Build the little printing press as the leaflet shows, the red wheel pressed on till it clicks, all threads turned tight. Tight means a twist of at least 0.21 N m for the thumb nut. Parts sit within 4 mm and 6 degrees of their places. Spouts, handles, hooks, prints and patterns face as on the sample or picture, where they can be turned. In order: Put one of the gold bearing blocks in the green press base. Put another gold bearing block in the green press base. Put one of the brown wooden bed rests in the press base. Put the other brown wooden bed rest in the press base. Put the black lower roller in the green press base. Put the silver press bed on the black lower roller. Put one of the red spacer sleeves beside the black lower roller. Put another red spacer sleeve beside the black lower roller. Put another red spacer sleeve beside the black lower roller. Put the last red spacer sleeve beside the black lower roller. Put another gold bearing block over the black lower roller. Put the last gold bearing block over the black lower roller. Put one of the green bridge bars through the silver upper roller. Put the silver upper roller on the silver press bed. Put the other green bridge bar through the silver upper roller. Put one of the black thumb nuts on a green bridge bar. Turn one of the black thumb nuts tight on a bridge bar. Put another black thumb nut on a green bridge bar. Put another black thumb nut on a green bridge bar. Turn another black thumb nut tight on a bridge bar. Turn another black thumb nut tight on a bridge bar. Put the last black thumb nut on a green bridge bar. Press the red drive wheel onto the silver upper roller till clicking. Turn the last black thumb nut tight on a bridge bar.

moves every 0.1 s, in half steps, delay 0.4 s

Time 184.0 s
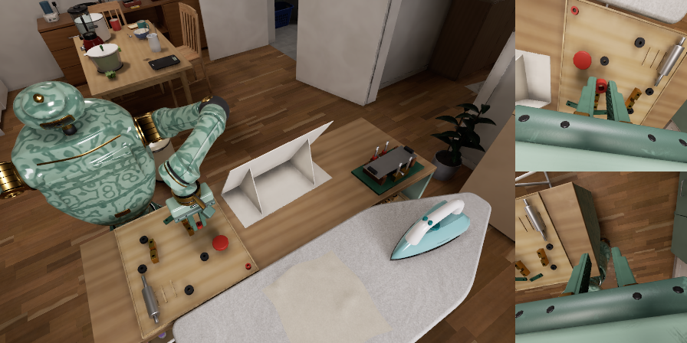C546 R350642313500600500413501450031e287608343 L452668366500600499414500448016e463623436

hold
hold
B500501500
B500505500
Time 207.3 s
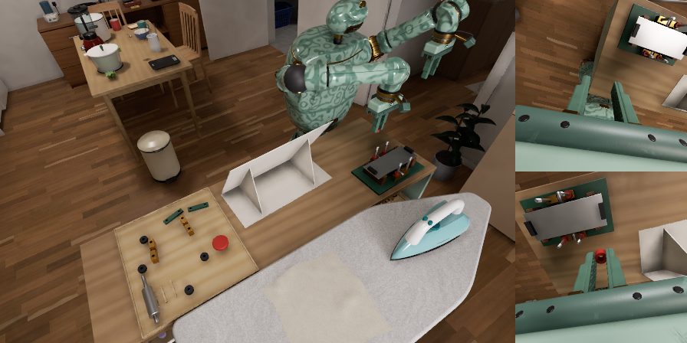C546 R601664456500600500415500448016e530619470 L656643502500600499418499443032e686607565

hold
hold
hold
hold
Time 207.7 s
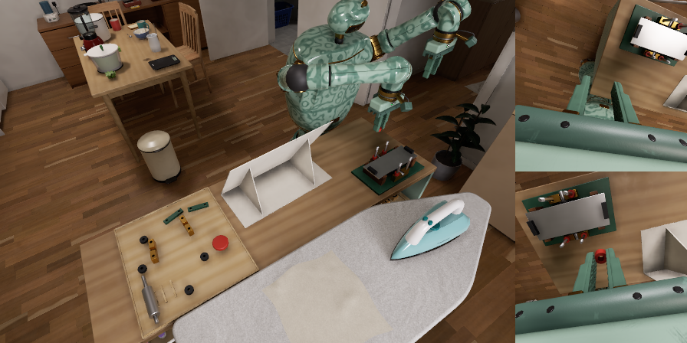C546 R603664456500600500415500448016e531619471 L657643503500600499418499443032e687607566

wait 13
R512504499
R528512498
R552524493
R575534490
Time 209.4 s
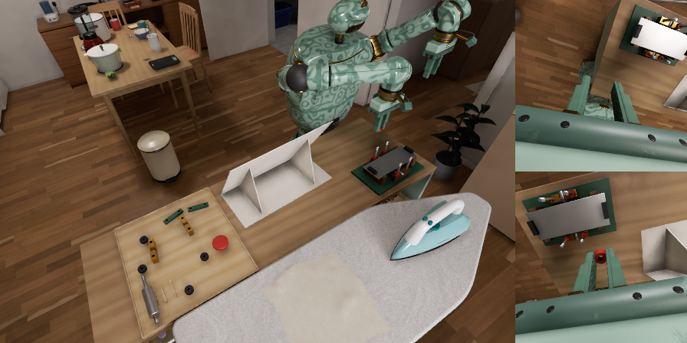C546 R603664456500600500415500448016e531619471 L657643503500600499418499443032e687607566

R587540489
R591542489
R591546487498502498500
R587548487
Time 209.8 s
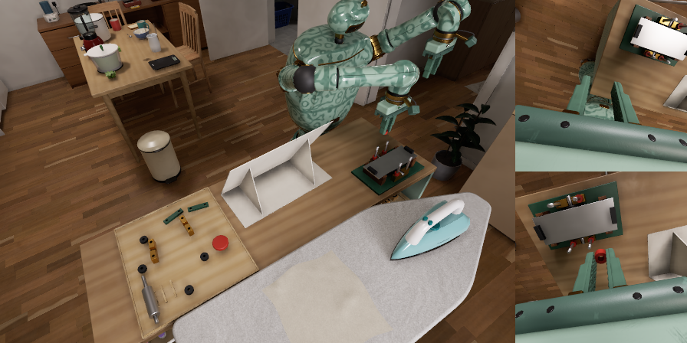C546 R611668455500600501415500448016e537620470 L657643503500600499418500443032e687607566

R571554488
R549558491500502500500
R524548493
R508534496
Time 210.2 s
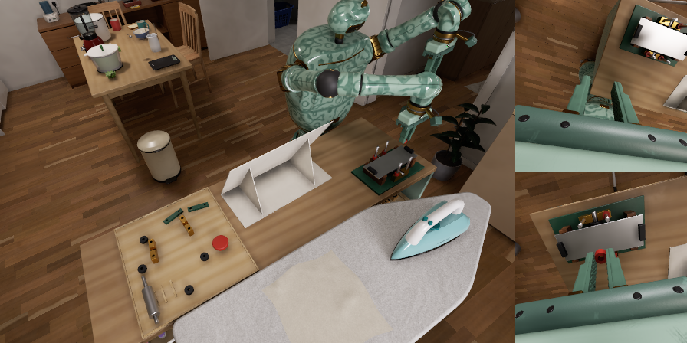C546 R632679452500600501414501449016e562629474 L657643503500600499418500443032e687607566

R500518500
R498508502
hold
hold
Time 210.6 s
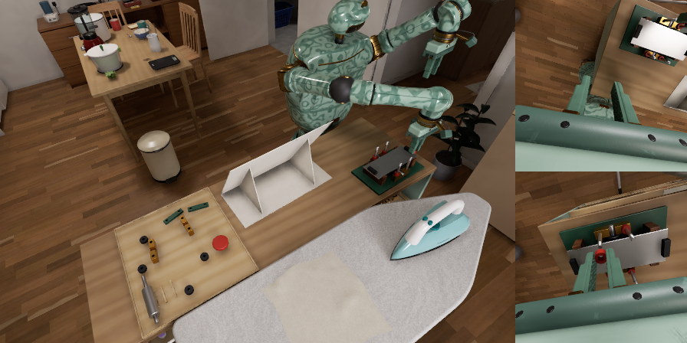C546 R639688451500600502414501449016e570635476 L657643503500600500418500443032e687607566

hold
R500500500
R500504502500498500500
R502508502
R502508502
R502508502
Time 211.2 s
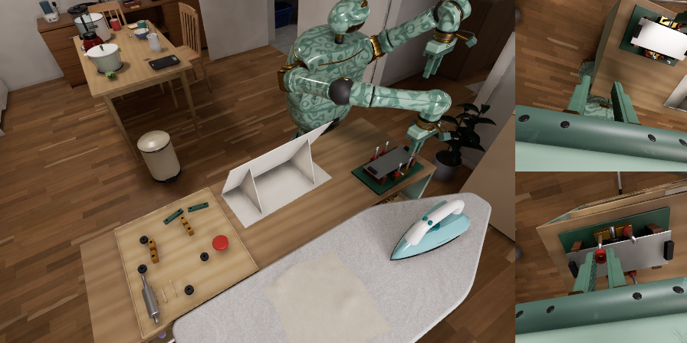C546 R638690451500600501414501449016e570636475 L657643503500600499418499443032e687607566

R500510502
R500510502
R500510502
R500510502
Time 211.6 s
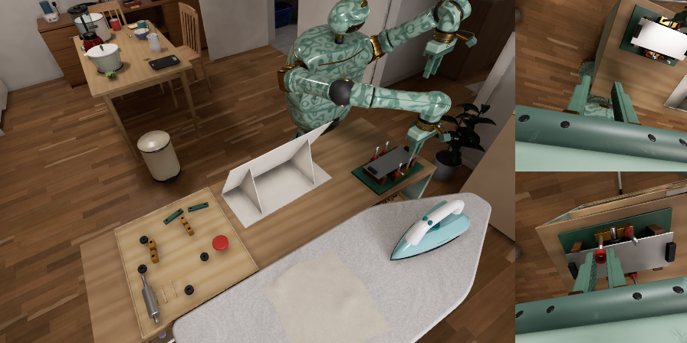C546 R639692451500600502414501449016e570637475 L657643503500600500418499443032e687607566

R498510502
R498510502
R500510500
R500510500
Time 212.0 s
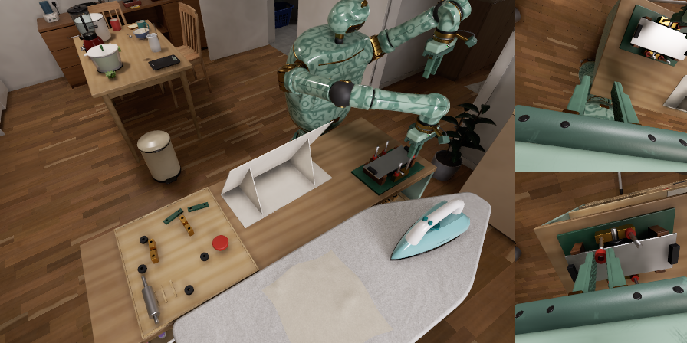C546 R639694451500600501414501449016e570638475 L657643503500600499418499443032e687607566

R500510502
R498508502
R500506502
R500506502
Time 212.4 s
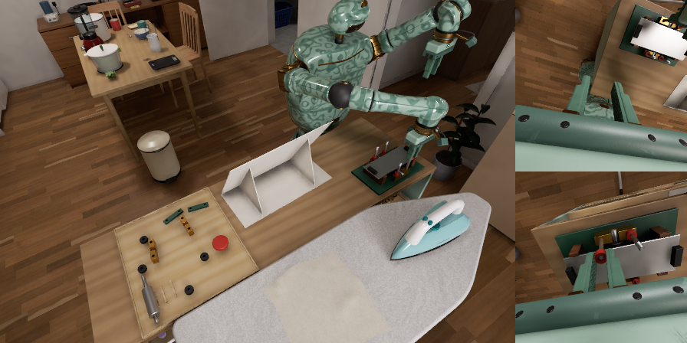C546 R639697451500600501414501449016e570640475 L657643503500600499418499443032e687607566

hold
R500500500500500500500
hold
hold
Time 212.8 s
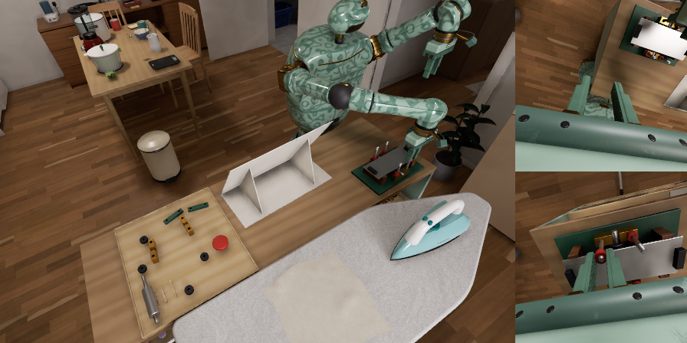C546 R639698451500600501414501449016e570641474 L657642503500600499418499443032e687607566

hold
hold
hold
hold
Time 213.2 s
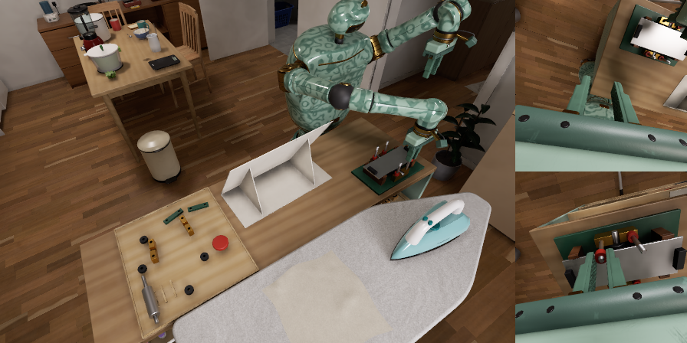C546 R639698451500600501414501449016e570641474 L657643503500600500418499443032e687607566

R498498502
R498500502
R498504502
R498506502
R498504502
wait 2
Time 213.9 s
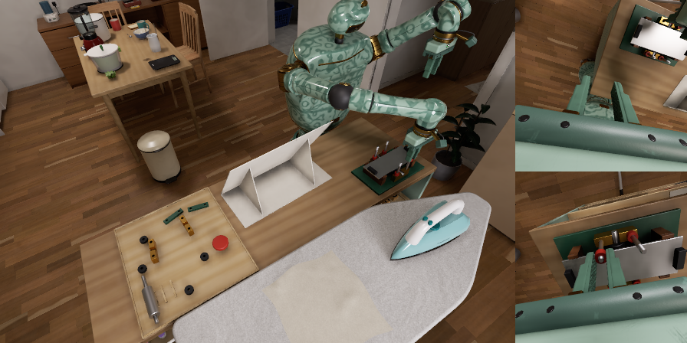C546 R639698451500600501414501449016e570641474 L657643503500600499418499443032e687607566

R500516502
R500532502
R498544504
R498546504
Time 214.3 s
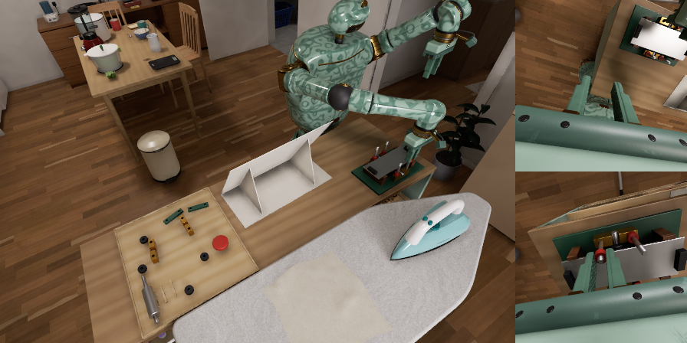C546 R639699451500600501414501449016e569641474 L657643503500600500418499443032e687607566

R498534504502500500500
R498522504
hold
hold
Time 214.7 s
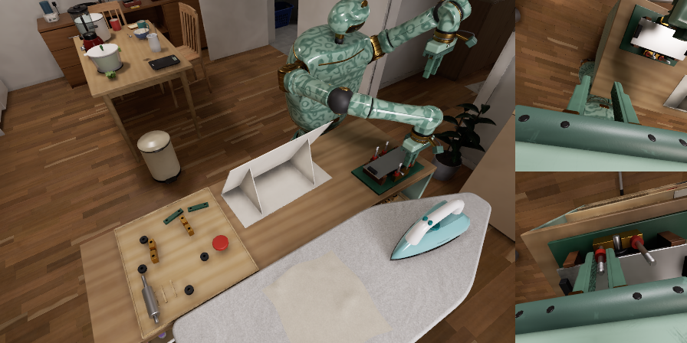C546 R639707451500600501414501449016e569646473 L657643503500600500418499443032e687607566

hold
R500498502500500500500
hold
hold
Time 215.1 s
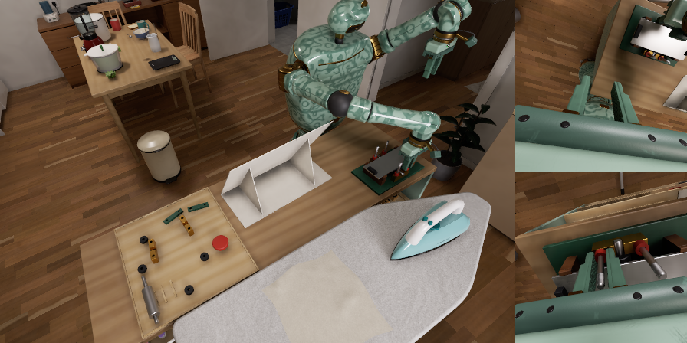C546 R639710451501600501414501449016e570647473 L657643503500600500418499443032e687607566

hold
R498498502500500500510
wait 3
R500494500
R500482502
R500460502
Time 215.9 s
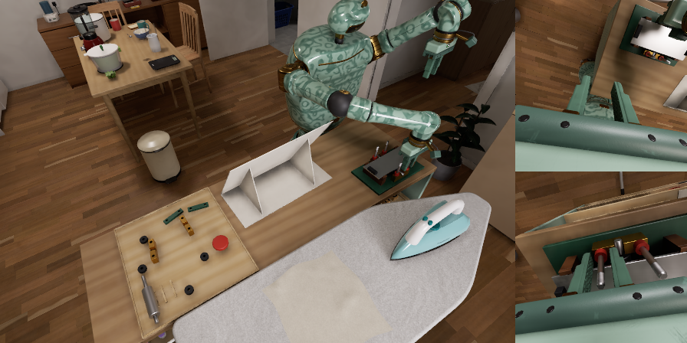C546 R639710451501600501414501449026e569647473 L657643503500600500418499443032e687607566

R498430502
R498406502
R496398504500502500500
R486398503500504500500
R464406500500506500500
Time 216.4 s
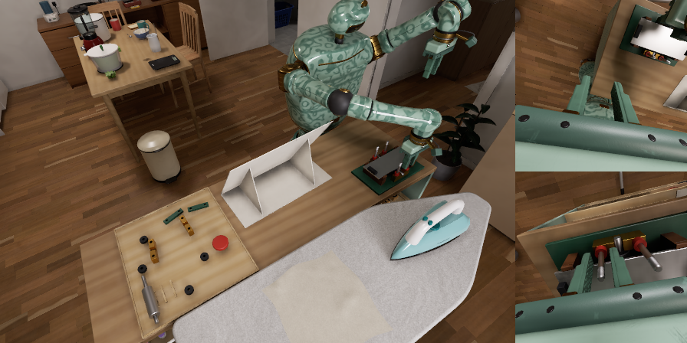C546 R639706451500600501414501449026e569645473 L657643503500600500418499443032e687607566

R442418497500506502506
R422432492500506502500
R413444487502506500500
R407452485502506500500
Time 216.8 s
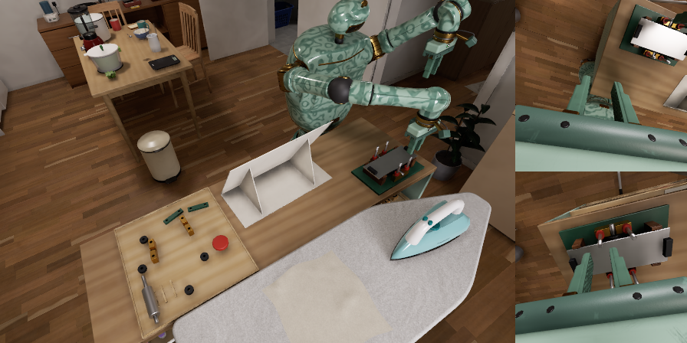C546 R638686452501600501413501450026e568633475 L657643503500600500418499443032e687607566

R403454485500506500500
R403456485500504502500
R403458485502504502500
R403458485502504502500
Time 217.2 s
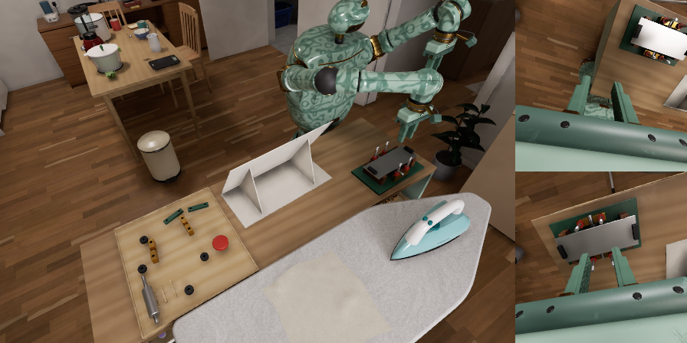C546 R623671450501600501411501454032e554623473 L657643503500600499418499443032e687607566

R403458483500504500500
R403458483500504500500
R401458483500506502500
R403458483500506502500
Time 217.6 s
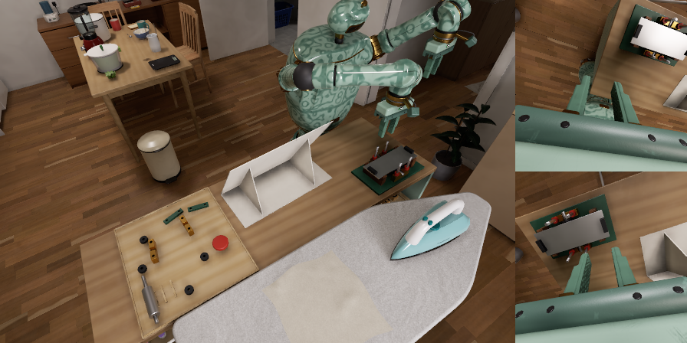C546 R603661446501600500410501457032e535617472 L657643503500600499418499443032e687607566

R407460485500504502500
R413462485500504502500
R427468486
R448478491500502502500
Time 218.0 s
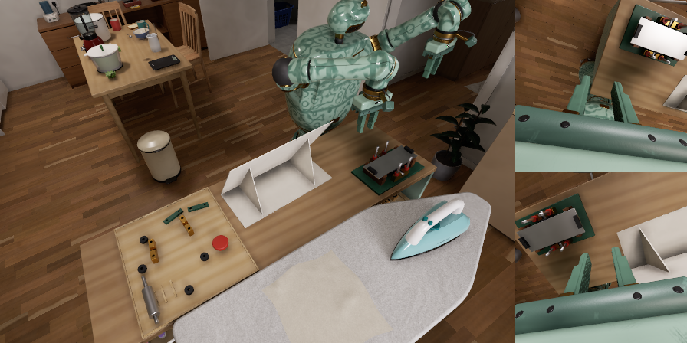C546 R582652443501600500408501460032e518614475 L657643503500600499418499443032e687607566

R470488494
R488494497
R496498500
hold
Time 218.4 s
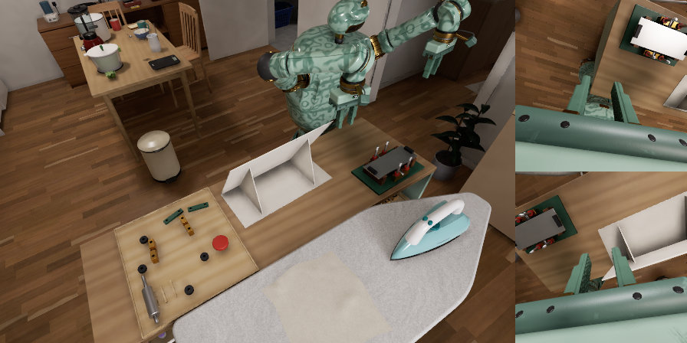C546 R564644439501600500407501463032e507611479 L657643503500600499418499443032e687607566

hold
hold
B500497500
B499493500
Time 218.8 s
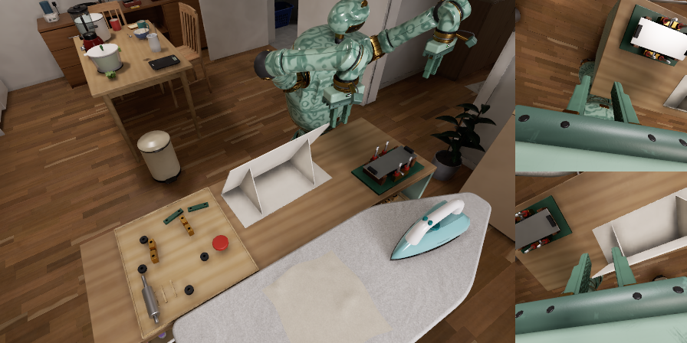C546 R561642439500600500407500463032e505611481 L657643503500600500418499443032e687607566

B499489500
B498485500
B498481500
B498477500
B497473500
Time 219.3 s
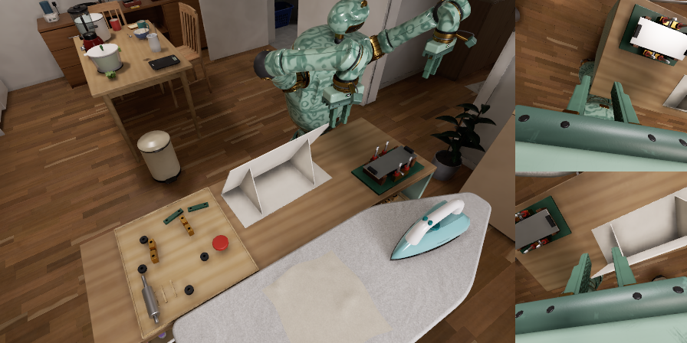C546 R560642438500600500407500463032e504611480 L656643502500600499418499443032e686607566

B496469500
B496466500
B496463501
B496459501
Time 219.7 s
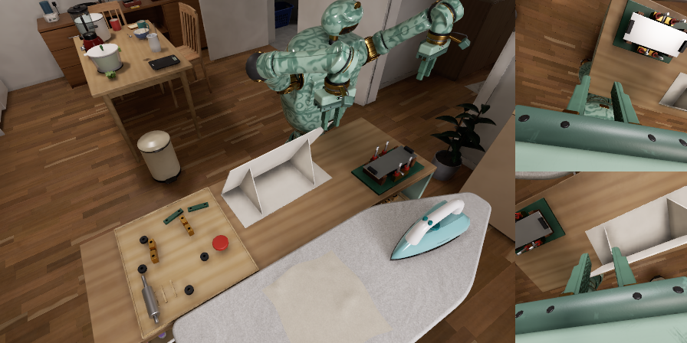C546 R553642435500600500407500463032e497611477 L649643499500600499418499443032e679607563

B496457500
B495454500
B495452500
B494449500
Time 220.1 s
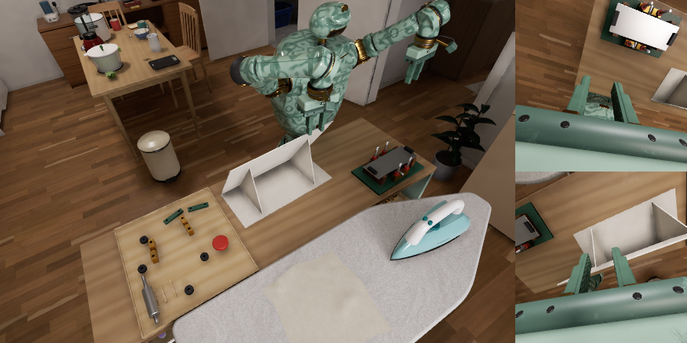C546 R537642429500600500407500463032e480611469 L634643493500600499418499443032e662607556

B494447500
B494444500
B494443500
B494442501
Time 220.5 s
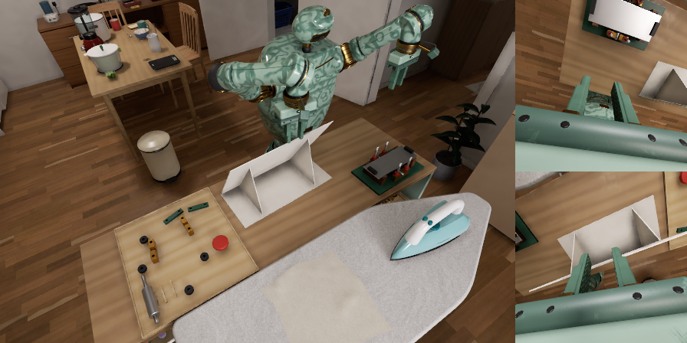C546 R522642422500600500407500463032e466611463 L618643486500600499418499443032e648607549

B494440501
B494440500
B493440500
B493439500
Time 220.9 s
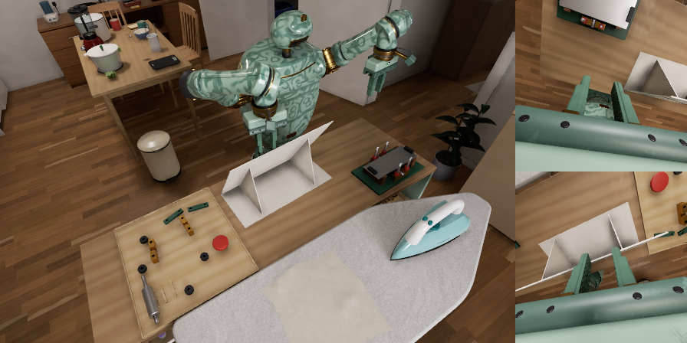C546 R500642412500600500407500463032e445611454 L596643477500600499418499443032e627607540

B493439500
B494440500
B494439501
B494440501
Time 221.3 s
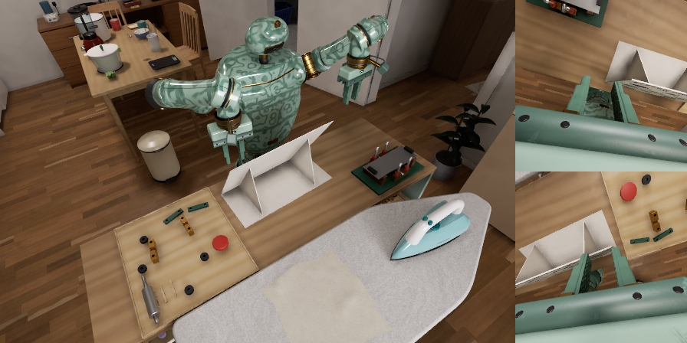C546 R476643402500600500407500463032e421611444 L573643466500600500418500443032e603607530

B493442500
B493443500
B494446500
B495446500
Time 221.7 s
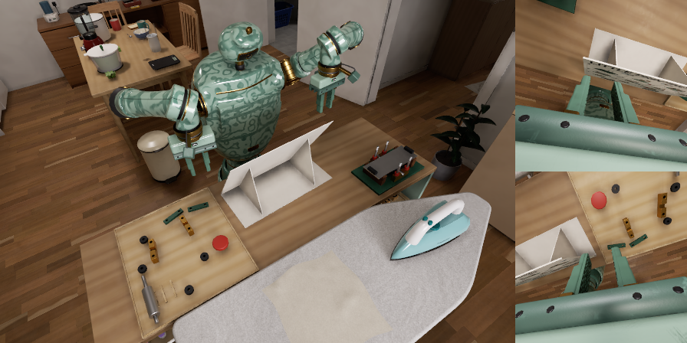C546 R453642392500600500407500463032e397611433 L549643456500600499418499443032e579607520

B495449500
B495452500
B495454500
B495457501
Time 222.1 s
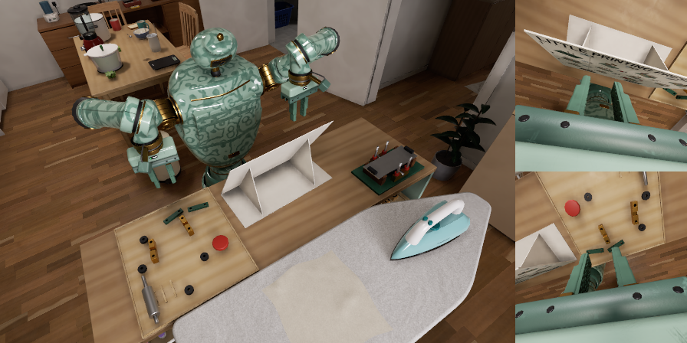C546 R430642382500600500407500463032e375611424 L526642447500600499418500443032e557607510

B495460500
B496463500
B497466500
B497470500
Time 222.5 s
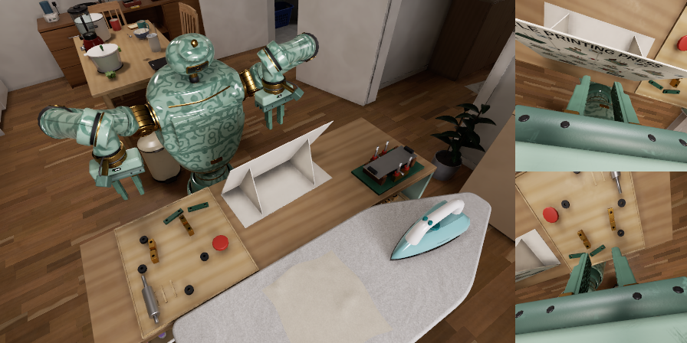C546 R411642373500600500407500463032e356611415 L507643438500600500418500443032e537607502

B497474500
B497477501
B498481500
B499485500
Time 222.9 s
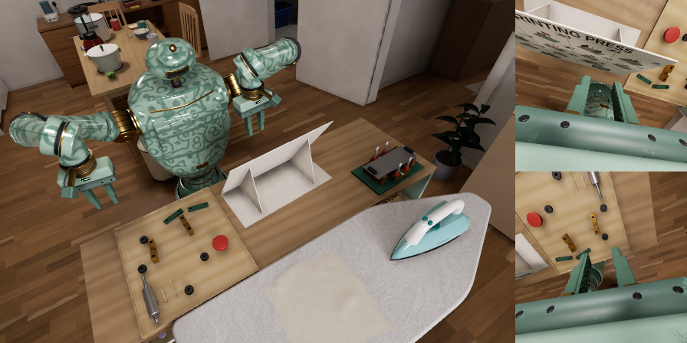C546 R396642367500600500407500463032e341611409 L492642432500600500418500443032e522607495

B499489500
B499493500
hold
hold
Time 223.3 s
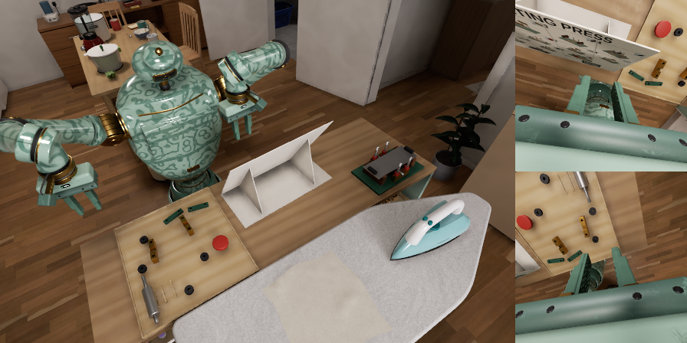C546 R387642363500600500407500462032e332611405 L483642428500600499418500443032e513607491

hold
hold
hold
L488506495
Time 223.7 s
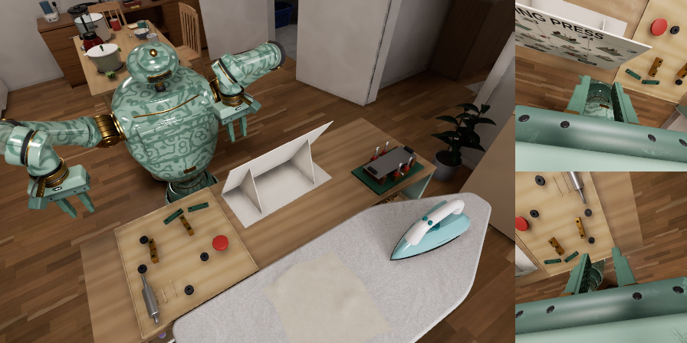C546 R384642362500600500407500463032e329611403 L480642426500600500418500443032e510607490

L475518489
L455534478
L438546467
L426556462
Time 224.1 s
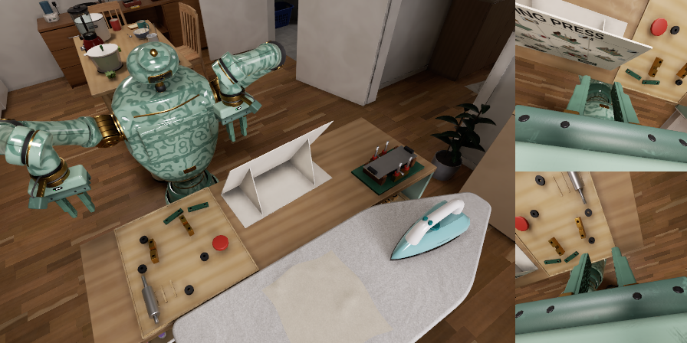C546 R384642362500600500407500463032e329611403 L480643426500600499418500443032e510607490

L424558460
L424558460
L424558460
L422558460
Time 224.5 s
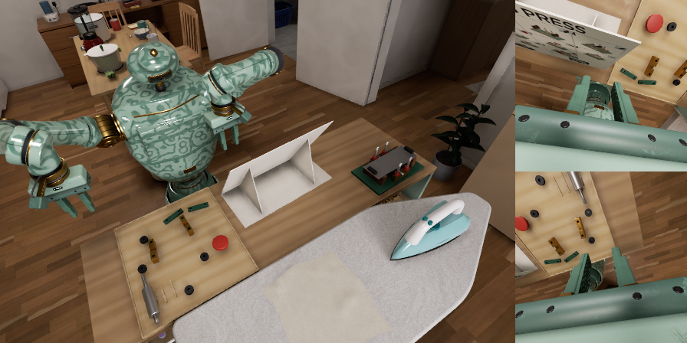C546 R384642362500600500407500463032e329611403 L471649422500600500418500443032e508610483

L424558460498498500500
L424560460
L426562460
L428564460498500502500
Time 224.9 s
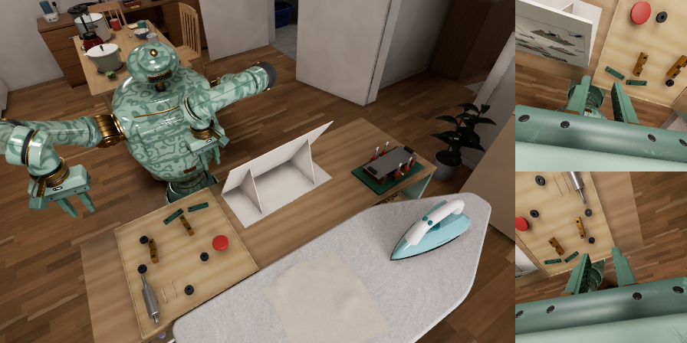C546 R384642362500600500407500463032e329611403 L455662413500600500418500443032e500616470

L432570462
L444578469
L455586476
L477588487
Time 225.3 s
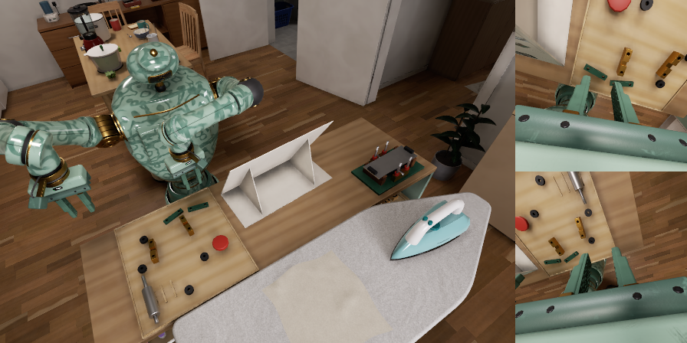C546 R384642362500600500407500463032e329611403 L437676404500600500418500442032e485626456

L494584496
L502562500
L502538500
L500520500498500500500
